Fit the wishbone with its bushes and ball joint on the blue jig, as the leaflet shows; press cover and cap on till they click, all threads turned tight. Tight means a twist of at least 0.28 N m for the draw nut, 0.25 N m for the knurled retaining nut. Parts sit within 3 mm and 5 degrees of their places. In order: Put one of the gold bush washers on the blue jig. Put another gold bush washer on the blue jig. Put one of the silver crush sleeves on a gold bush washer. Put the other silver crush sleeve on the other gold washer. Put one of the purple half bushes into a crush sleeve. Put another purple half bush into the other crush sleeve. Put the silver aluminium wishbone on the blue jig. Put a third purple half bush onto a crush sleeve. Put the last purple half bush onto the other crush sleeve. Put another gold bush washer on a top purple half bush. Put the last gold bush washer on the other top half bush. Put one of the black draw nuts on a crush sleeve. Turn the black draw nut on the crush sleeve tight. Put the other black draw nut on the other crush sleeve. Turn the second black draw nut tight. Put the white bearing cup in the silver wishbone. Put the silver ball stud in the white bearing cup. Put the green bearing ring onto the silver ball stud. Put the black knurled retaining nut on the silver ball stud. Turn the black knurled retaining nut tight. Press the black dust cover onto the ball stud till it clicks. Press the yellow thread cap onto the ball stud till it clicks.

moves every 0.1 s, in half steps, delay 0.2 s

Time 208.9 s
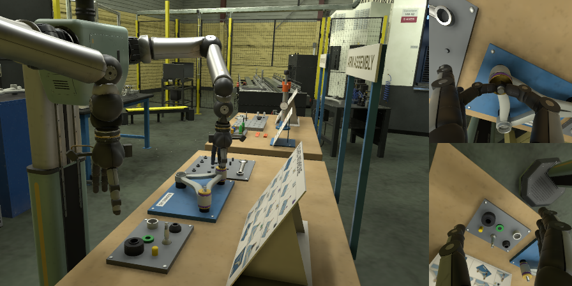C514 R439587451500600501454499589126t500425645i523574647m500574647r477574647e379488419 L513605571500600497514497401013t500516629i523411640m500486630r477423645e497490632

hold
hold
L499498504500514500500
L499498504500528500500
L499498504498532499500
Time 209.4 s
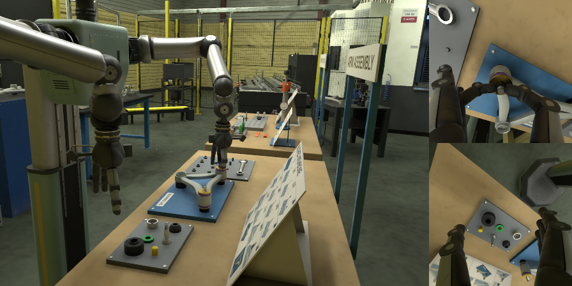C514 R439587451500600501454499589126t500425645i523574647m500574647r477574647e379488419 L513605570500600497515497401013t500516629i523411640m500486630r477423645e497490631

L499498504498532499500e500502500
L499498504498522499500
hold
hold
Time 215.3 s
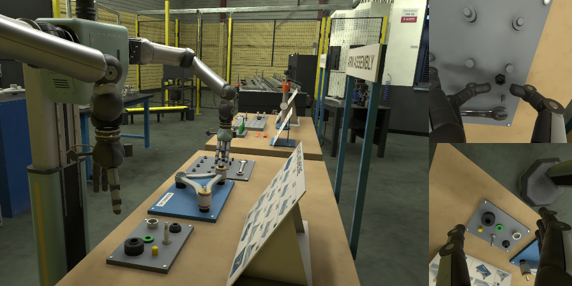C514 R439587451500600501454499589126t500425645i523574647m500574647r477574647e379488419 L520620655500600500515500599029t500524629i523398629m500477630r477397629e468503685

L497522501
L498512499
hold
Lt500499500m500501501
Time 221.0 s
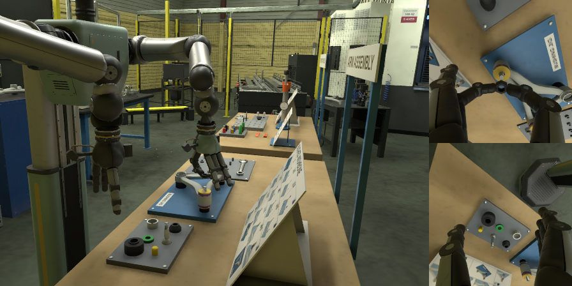C514 R439587451500600501454499589126t500425645i523574647m500574647r477574647e379488420 L497593506500600500431500572015t500518629i523419644m500486630r477412640e486493574

hold
hold
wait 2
L498498506
L497498508
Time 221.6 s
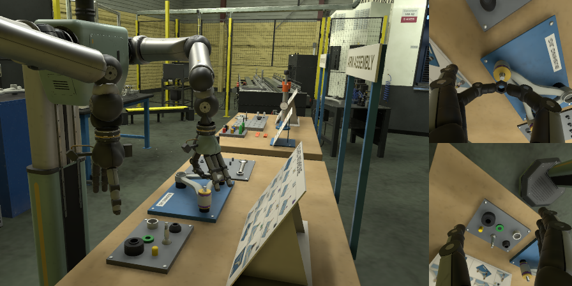C514 R439587451500600501454499589126t500425645i523574647m500574647r477574647e379488420 L497594506500600500431500573015t500518629i523419644m500486630r477412640e486493574

hold
hold
hold
hold
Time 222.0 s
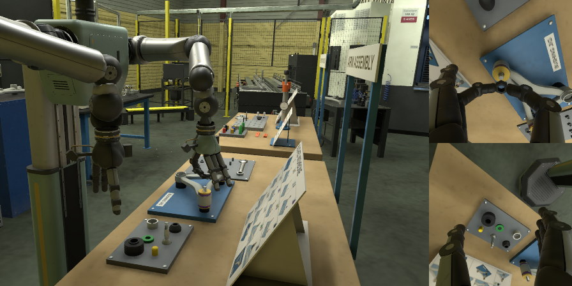C514 R439587451500600501454499589126t500425645i523574647m500574647r477574647e379488420 L497594507500600500431500573015t500518629i523419644m500486630r477412640e487493575

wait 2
L501514504497500501500
L500528506
L500530506497500501500
L499522504
L499514504
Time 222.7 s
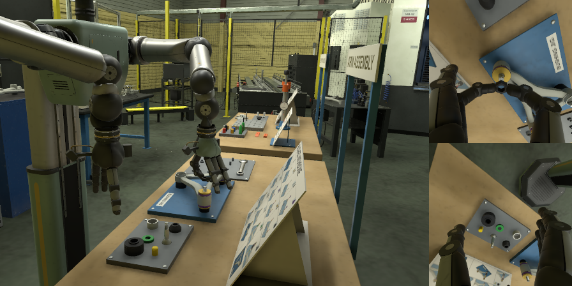C514 R439587451500600501454499589126t500425645i523574647m500574647r477574647e379488420 L497598507499600499431500573015t500518629i523419644m500486630r477412640e487497575

L497506503
hold
hold
hold
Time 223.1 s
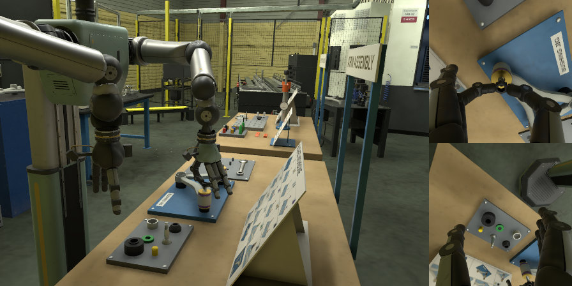C514 R439587451500600501454499589126t500425645i523574647m500574647r477574647e379488420 L497601507499600498431500573015t500518629i523419644m500486630r477412640e487498575

L499500504
L499504502
L497506501
L497504503
L499504504
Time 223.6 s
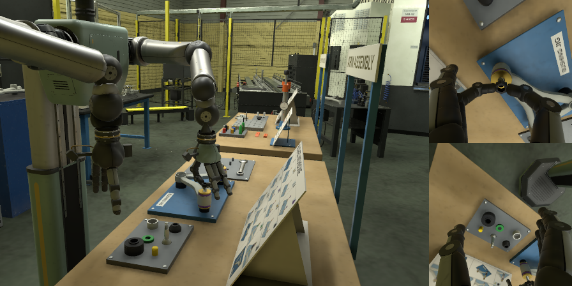C514 R439587451500600501454499589126t500425645i523574647m500574647r477574647e379488420 L497601507499600498431500573015t500518629i523419644m500486630r477412640e487499575

L499506504
L497506501
L497506501
L497504503
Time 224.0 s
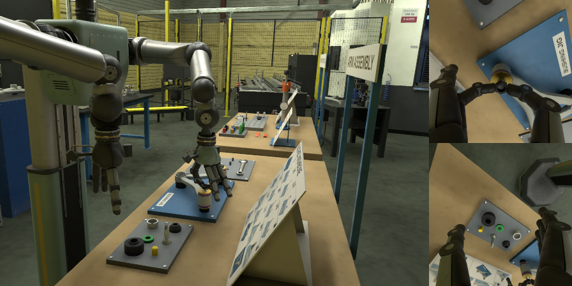C514 R439587451500600501454499589126t500425645i523574647m500574647r477574647e379488420 L497603507499600498431500573015t500518629i523419644m500486630r477412640e487500575

hold
hold
hold
hold
L497498503500520500500
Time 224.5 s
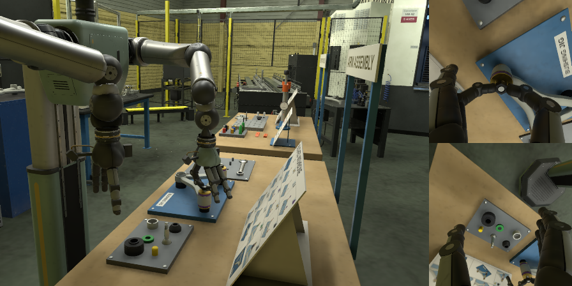C514 R439587451500600501454499589126t500425645i523574647m500574647r477574647e379488420 L497604507499600498431500573014t500518629i523419644m500486630r477412640e487500575

L497500503498558499500m500509495
L497502501498584499500
L497500503500590500500
L497500503501590498500
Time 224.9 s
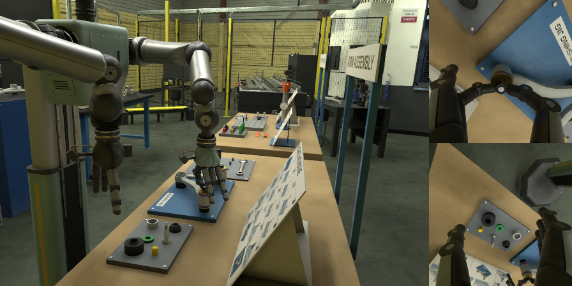C514 R439587451500600501454499589126t500425645i523574647m500574647r477574647e379488419 L497604507498600498462501593014t500518629i523419644m500486630r477412640e486498574

L499500504501590498500
L499500504500592500500
L499502504498592499500
L499500504499590497500
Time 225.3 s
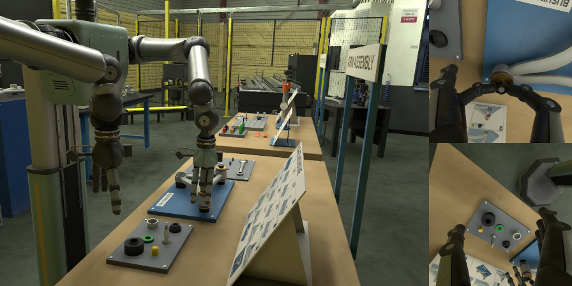C514 R439587451500600501454499589126t500425645i523574647m500574647r477574647e379488420 L496604507498600498530502595014t500518629i523419644m500486630r477412640e485493572

L498500506501590498500
L500500506500590500500
L501500504500590500500
L501500504499592497500
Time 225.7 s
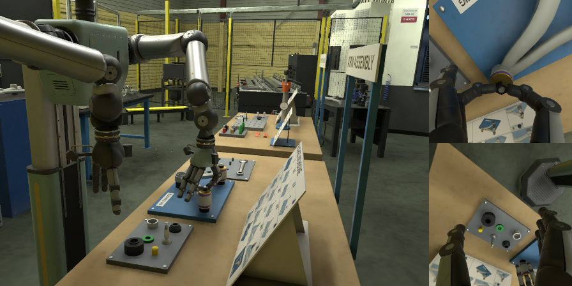C514 R439587451500600501454499589126t500425645i523574647m500574647r477574647e379488420 L496605507499600498583502555014t500518629i523419644m500486630r477412640e483488570

L502500505499592497500
L502500505500592500500
L502500505500590500500
L502500505499590497500
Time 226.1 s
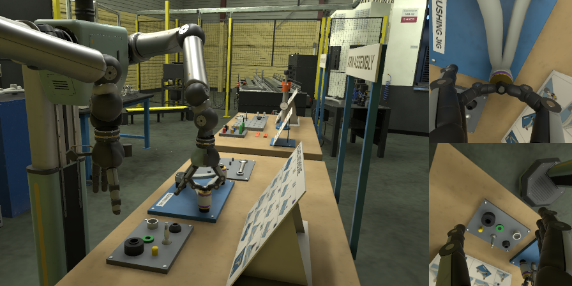C514 R439587451500600501454499589126t500425645i523574647m500574647r477574647e380488420 L496605507499600498599501489014t500518629i523419644m500486630r477412640e480483567

L505500504499592497500
L505498504498590499500
L503500503498590499500
L503500503499592497500
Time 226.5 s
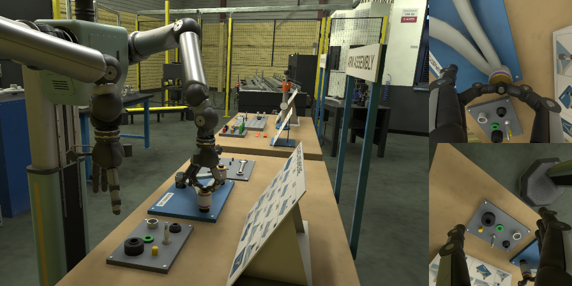C514 R439587451500600501454499589126t500425645i523574647m500574647r477574647e380488420 L496605507498600498570500428014t500518629i523419644m500486630r477412640e476479564

L503500503501592498500
L503500503501590498500
L503500503498590499500
L504500501498590499500
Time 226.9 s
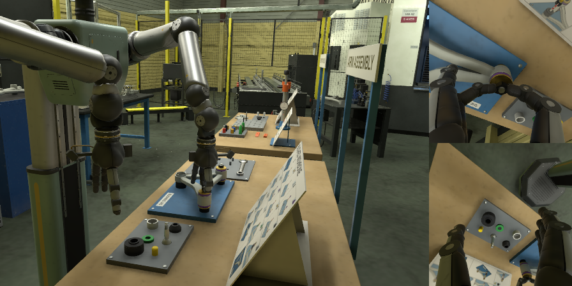C514 R439587451500600501454499589126t500425645i523574647m500574647r477574647e380488420 L496605508499600498507499400014t500518629i523419644m500486629r477412640e476479563

L504500501499590497500
L504500501499590497500
L504500501501590498500m500507497
L502500501500590500500
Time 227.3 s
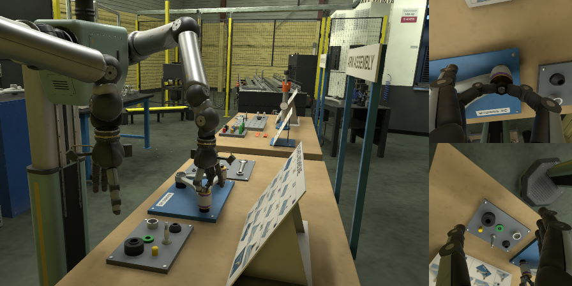C514 R439587451500600501454499589126t500425645i523574647m500574647r477574647e380488420 L496605508499600498442497418014t500519629i523419644m500487629r477412640e476479563

L502500501500564500500
L501500503498528499500
hold
L501500503500498500500
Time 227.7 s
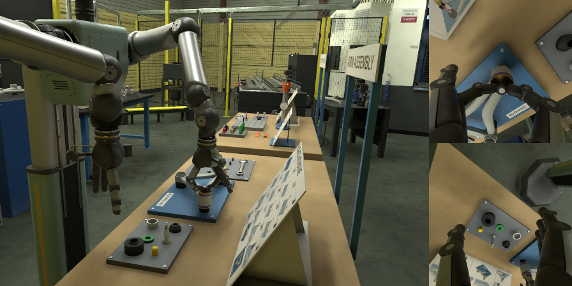C514 R439587451500600501454499589126t500425645i523574647m500574647r477574647e380488420 L497605507499600498412498453014t500519629i523419644m500487629r477412640e476480563

hold
L499498502500500500500
hold
hold
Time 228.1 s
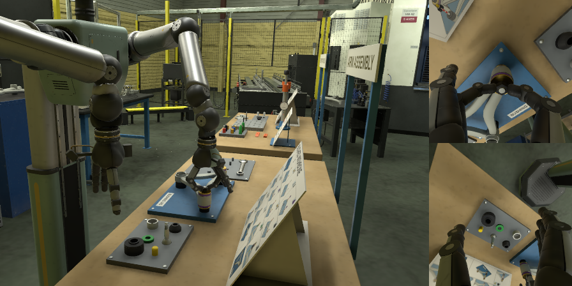C514 R439587451500600501454499589126t500425645i523574647m500574647r477574647e380488420 L497605507498600498411498454014t500519629i523419644m500487630r477412640e476480563

hold
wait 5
L499500502500498500500t500497498m500504498
L501502503500496500500t500499500m500501500e504512501
Lt500501500m500499500e509516505
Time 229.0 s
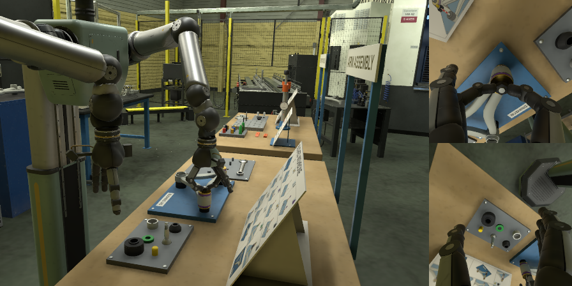C514 R439587451500600501454499589126t500425645i523574647m500574647r477574647e379488420 L497605507499600498412498453014t500519629i523419644m500487630r477412640e476480563

L501500503500492500500
L499502502500474500500t500501500m500499500e519528518
L497500503500452500500t500501500m500499500e531546531
L494500504500426500500t500504500m500496500e536562536
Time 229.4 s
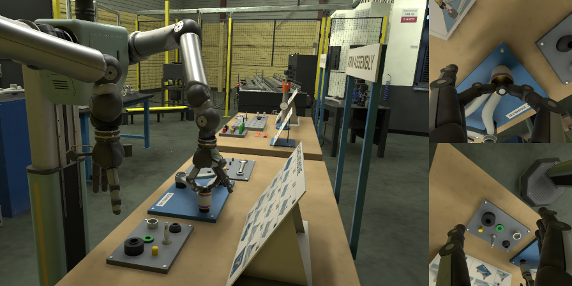C514 R439587451500600501454499589126t500425645i523574647m500574647r477574647e380488420 L497605507499600498417498444017t500521629i523419644m500486630r477412640e479483566

L495498502500406500500m500496500e532576535
L496498505501396503500m500496500
L496498505501396503500t500501500
L496496501500398500500t500499500i500495497r500497498
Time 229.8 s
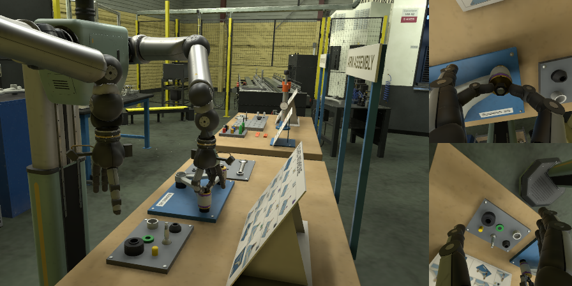C514 R439587451500600501454499589126t500425645i523574647m500574647r477574647e379488420 L497605508498600498469497405025t500524629i523419644m500481630r477412640e486496574

L496498501500398500500i500488493r500493495
L497496503500398500500i500484489
L497496503500396500500t500499500i500485489r500495496
L497498501502396501500i500490492m500499501r500495496
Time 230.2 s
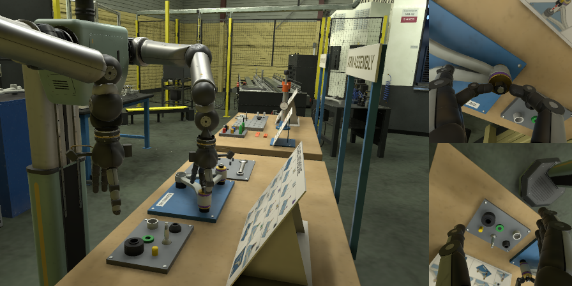C514 R439587451500600501454499589126t500425645i523574647m500574647r477574647e379488420 L497605507499600498545498411025t500523629i523409638m500480630r477406637e487503576

L497498501502398501500i500493495e493508495
L497496501500396500500r500495496e497502497
L497494501500398500500i500498498e496498499
L497496503499396502500r500496496e498494495
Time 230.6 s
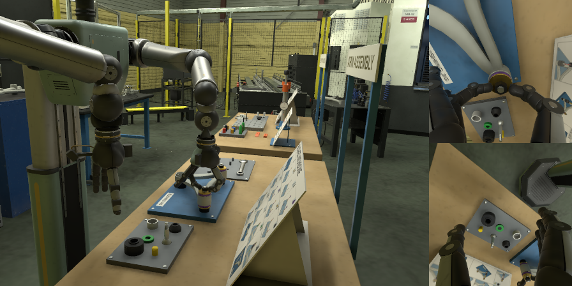C514 R439587451500600501454499589126t500425645i523574647m500574647r477574647e379488420 L497604507499600498595500468025t500523629i523398630m500480631r477403634e487506577

L499498504500398500500r500496496e497502497
L499498502500396500500e496502492
L499500502499396502500r500498498e497498490
L499498502499396502500e498502495
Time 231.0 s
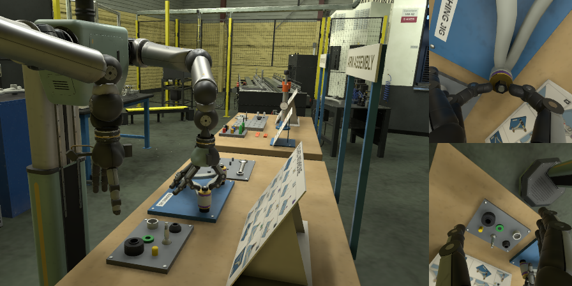C514 R439587451500600501454499589126t500425645i523574647m500574647r477574647e379488420 L497604507499600498590502544025t500523629i523398629m500480631r477402633e487505577

L497498503500396500500e498506495
L499498504500396500500r500497498e498502495
L499498504500396500500e497496490
L499498504499396502500r500496497e498502493
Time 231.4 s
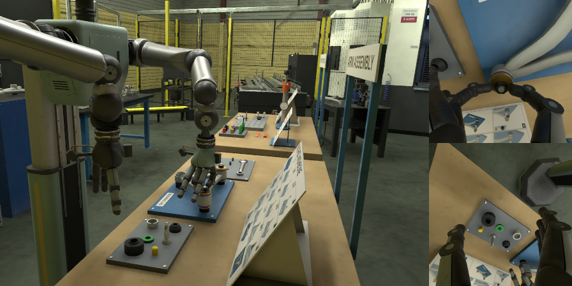C514 R439587451500600501454499589126t500425645i523574647m500574647r477574647e379488420 L497604507499600498532502595025t500523629i523398629m500480631r477403634e487505577

L497498501499396502500t500498500m500502500r500496496e497504497
L499498504500396500500t500495500m500505500e498502495
L499498504500396500500m500505500r500498498e498506499
L499498502500398500500t500496500m500505500
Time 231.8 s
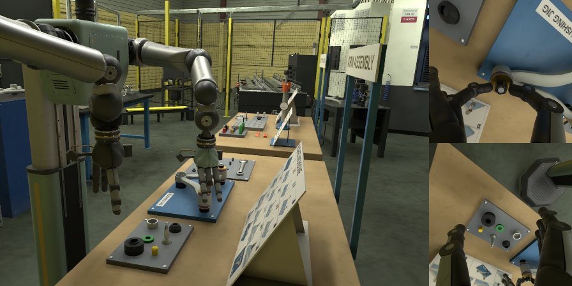C514 R439588451500600501454499589126t500425645i523574647m500574647r477574647e379488420 L497604507499600498455501589022t500521629i523398629m500481631r477400632e487505576

L499500502500402500500t500500499m500503498
L499498504500440500500t500497497i500503503m500508495r500500499
L499498504500488500500t500493495i500506505m500512492r500503502
L497498503500544500500i500506505m500512493r500506504e497480490
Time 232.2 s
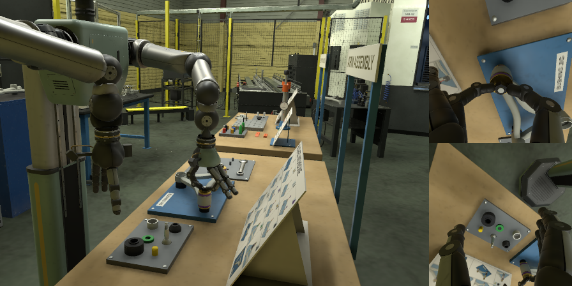C514 R439587451500600501454499589126t500425645i523574647m500574647r477574647e379488420 L497604507499600498410500544016t500519629i523398629m500485630r477401632e487509577

L497498503498586499500t500493497i500506505m500511495r500505504e499456485
L499496504498602499500t500494498i500506505m500509496r500503502
L499496504500608500500t500493498i500507505m500511496
L499498504501606498500t500492497i500507504m500512494r500501500
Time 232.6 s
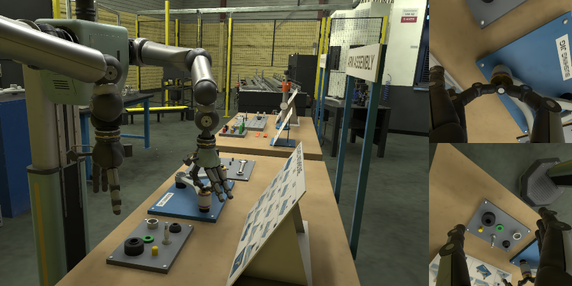C514 R439587451500600501454499589126t500425645i523574647m500574647r477574647e379487420 L497604507499600498444501583014t500518628i523405636m500486629r477410639e487503576

L499498504499606497500t500492496i500507504m500513493r500503502
L501498504500606500500i500507504r500505503
L501498504500606500500t500493496i500507504m500512494r500505503
L501498504500606500500i500507504m500511494r500503501
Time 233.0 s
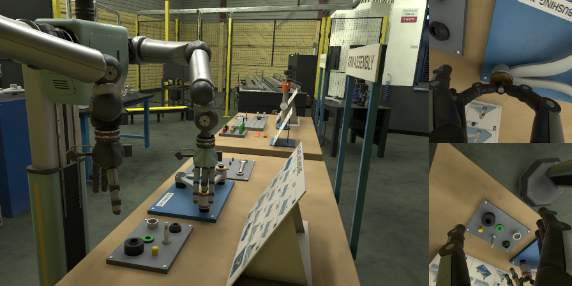C514 R439587451500600501454499589126t500425645i523574647m500574647r477574647e380487420 L497604507499600498522502598014t500517628i523414641m500486630r477413641e486497574

L501498503498606499500t500494497i500505503r500502501e498494495
L501498503499606497500i500504502r500503501e501504498
L501498503499606497500m500511495r500504502e499504497
L501498503501606498500i500501500e498506495
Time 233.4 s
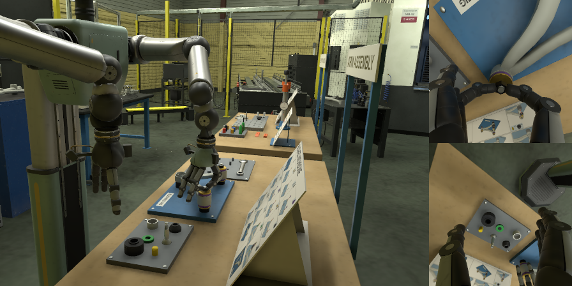C514 R439587451500600501454499589126t500425645i523574647m500574647r477574647e380487420 L496604507499600498585502552014t500517628i523421645m500486630r477417643e486494573

L499498502500608500500i500501500r500503501e498504495
L499498502500606500500e498498493
L499498502499606497500m500510495r500502501e499502497
L499498502499606497500t500495498e497504497
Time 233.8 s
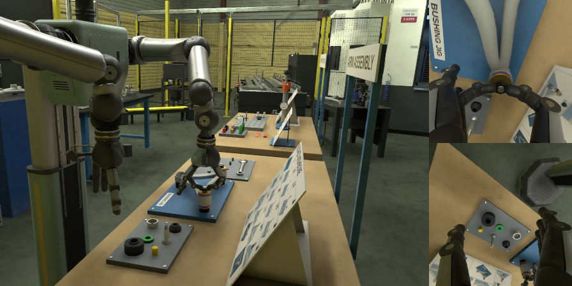C514 R439587451500600501454499589126t500425645i523574647m500574647r477574647e379488420 L497604507498600498597501475014t500517628i523423645m500486630r477421645e485494573

L499498502500606500500e498500493
L499498502500608500500m500509495e496498492
L499500502498608499500e499502497
L499498504499606497500e498506499
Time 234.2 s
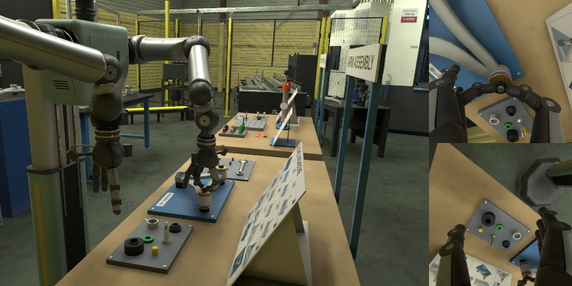C514 R439587451500600501454499589126t500425645i523574647m500574647r477574647e380487420 L497604507498600498549499413014t500517628i523423645m500486630r477422645e485494573

Re502502501 L499498504501606498500e499510496
L499500502500608500500t500495497m500510495e499508496
L499498502500606500500e498504495
L499498504498606499500t500493497m500512494e497498497
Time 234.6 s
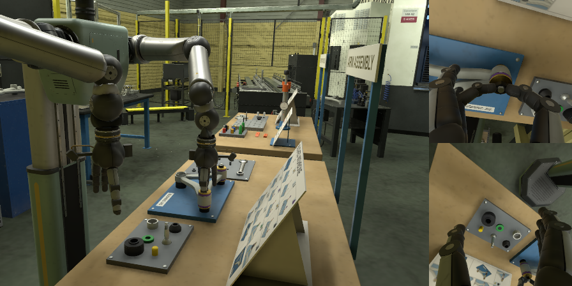C514 R439588451500600501454499589126t500425645i523574647m500574647r477574647e379488420 L497605507499600498472498404014t500517628i523423645m500486630r477422645e486494573

L499498504498600499500e497498497
L499498504500562500500t500492496m500513493
L499498504501522498500m500513494
Lt500494497m500510495
